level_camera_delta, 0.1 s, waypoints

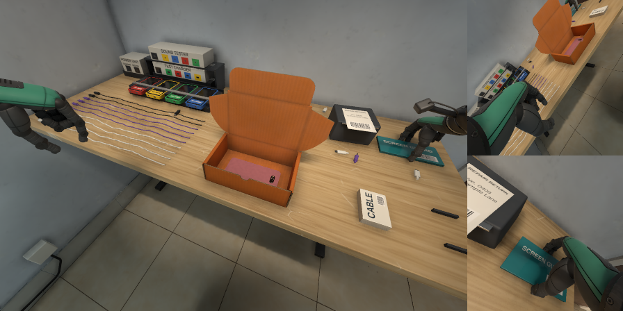R 540 380 413, 0 100 0, 39 0 92, 77, tips 15 1 125, 24 93 126, 6 93 125, -10 42 56, -22 42 51. L -328 236 273, 1 100 0, -74 1 -67, 18, tips 15 -24 124, 15 -71 126, 6 -43 74, -10 -41 66, -22 -39 60. Base. Head 0 31. Camera 1195, 0 71 71, 100 0 0

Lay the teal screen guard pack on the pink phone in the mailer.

R498473497500500500485t500510500i500496501m500493500r500501500l501500500 L500500500500500500501t500500500i500500500m500500500r500500500l500500500 B500501500 E501502
